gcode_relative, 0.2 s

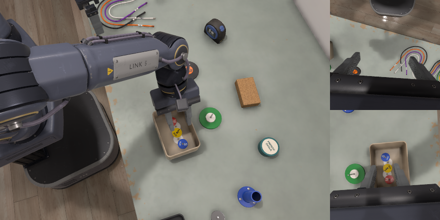R 463 -388 95, -6 -45 -89, -99 13 -1, 38. L 373 -56 225, 0 0 -100, 0 100 0, 110. Camera 341 -543 738, 15 30 -94, 89 -45 0

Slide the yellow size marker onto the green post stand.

T1 G91 G1 X-3.6 Y-5.2 Z-8.3 A0.6 B0.4 C-0.5 S38.0
T2 G91 G1 X0.2 Y-0.4 Z-0.1
